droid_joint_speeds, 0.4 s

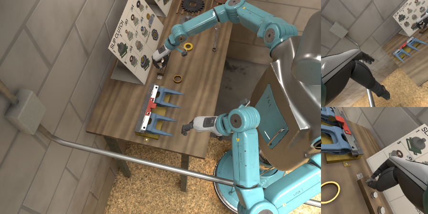R joints 23 69 -39 80 73 -33 -2, 466 -502 921, 0 0 -100, 100 8 0, 2, tips 15 35 124, 16 59 126, 6 44 69. L joints 82 24 -50 122 64 -108 55, 408 60 1263, 0 0 -100, -90 43 0, 96, tips 15 12 123, 21 -106 124, 4 -107 125. Torso joints 429. Base. Camera 584 468 2256, -5 -48 -88, -98 18 -5

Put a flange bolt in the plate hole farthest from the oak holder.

[0.19, 0.10, 0.07, 0.41, -0.22, -0.38, 0.38, 1.00, 0.000, 0.000, 0.000, 0.000, 0.000, 0.000, 0.000, 0.001, -0.008, 0.00, 0.00, 0.00, 0.00, 0.00, 0.00, 0.00, 0.00, 0.000, 0.000, 0.000, 0.000, 0.000, 0.000, 0.000, 0.000, 0.000, 0.000, 0.000, 0.000, 0.000]
